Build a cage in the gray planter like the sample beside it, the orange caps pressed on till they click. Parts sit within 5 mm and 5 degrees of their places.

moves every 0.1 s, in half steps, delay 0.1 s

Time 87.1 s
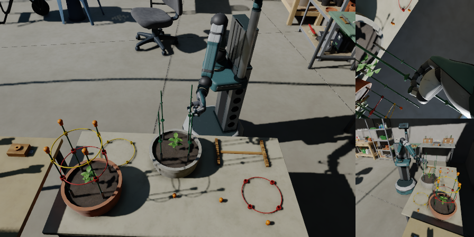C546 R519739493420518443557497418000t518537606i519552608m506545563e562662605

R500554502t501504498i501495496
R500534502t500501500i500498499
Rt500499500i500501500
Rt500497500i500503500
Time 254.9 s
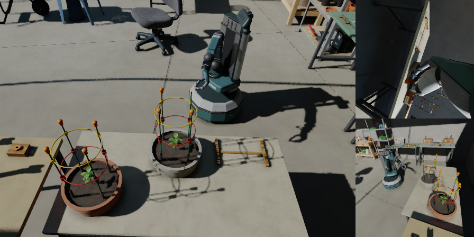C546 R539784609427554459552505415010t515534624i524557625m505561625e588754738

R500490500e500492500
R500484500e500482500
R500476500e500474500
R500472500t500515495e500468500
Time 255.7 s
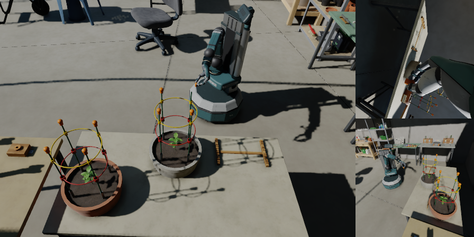C546 R539774609427554459552505415010t515534624i524557625m505561625e588746738

R500448500e500456500
R500452500e500456500
R500452500e500456500
R500454500e500456500
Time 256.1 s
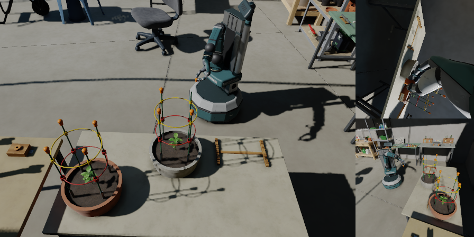C546 R539763609427554459552505415010t515534624i524557625m505561625e588736738

R500456500e500456500
R498460500e500456500
R498458500e500456500
R500454500e500456500
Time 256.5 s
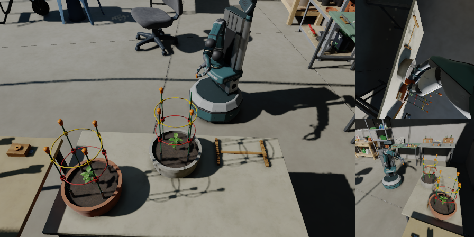C546 R539754609427554459552505415010t515534624i524557625m505561625e588727738

R500454500e500456500
R500458500e500456500
R500456500e500456500
R500456500e500456500
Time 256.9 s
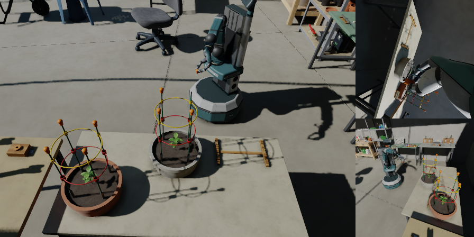C546 R539745609427554459552505415010t515534624i524557625m505561625e588718738

R500456502t499515496m500490495e500456500
R500460502e500456500
R500454500e500456500
R500454500e500456500
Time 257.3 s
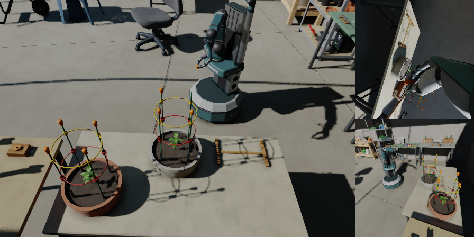C546 R539737609427554459552505415010t514533625i524556625m506561625e588709738

R500456500e500456500
R500458500e500456500
R500454500e500456500
R500456500e500456500
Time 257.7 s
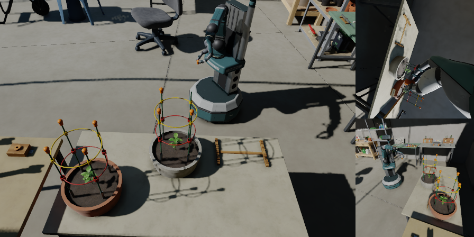C546 R539727609427554459552505415010t514533625i524556625m506561625e588700738

R500458500e500456500
R500456500e500456500
R500456500e500456500
R500456500e500456500
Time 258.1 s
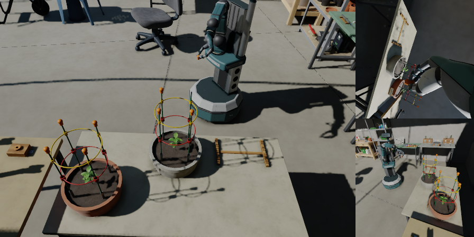C546 R539718609427554459552505415010t514533625i524556625m506561625e588691738

R500456500t501516495e500456500
R500454500e500456500
R500454502e500456500
R500456502e500456500
